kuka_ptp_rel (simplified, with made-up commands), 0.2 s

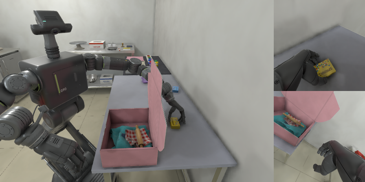R joints 34 68 -16 122 76 -77 10, 419 -297 187, 0 1 -100, 87 49 1, 39, tips 15 20 124, 21 73 125, 4 74 125, -12 74 121, -27 76 109. L joints 80 46 -95 68 73 -39 62, 643 300 28, 4 -39 -92, -92 -38 13, 66, tips 15 -7 125, 21 -103 125, 4 -73 126, -12 -72 122, -28 -106 101. Torso joints 281. Base. Camera 775 -476 635, -42 78 -46, 88 47 0

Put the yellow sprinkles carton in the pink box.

R: GRIP(38.3)
L: GRIP(61.9)
L: SET_middle({middle_x 0.0, middle_y 0.9, middle_z -0.4})
L: SET_ring({ring_x 0.0, ring_y -4.9, ring_z 0.0})
